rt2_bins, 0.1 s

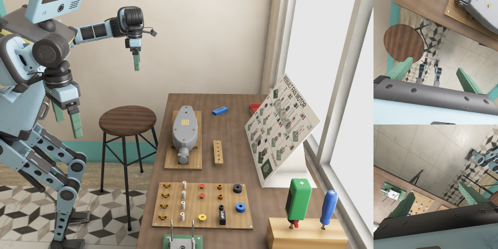R 317 -611 292, 1 0 -100, -57 82 0, 110. L 485 16 249, 0 0 -100, 0 -100 0, 110. Base. Camera 559 -1387 716, 9 86 -49, 99 -11 0

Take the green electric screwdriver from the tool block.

0 129 126 120 131 126 130 0 128 128 128 128 128 128 0 128 128 128
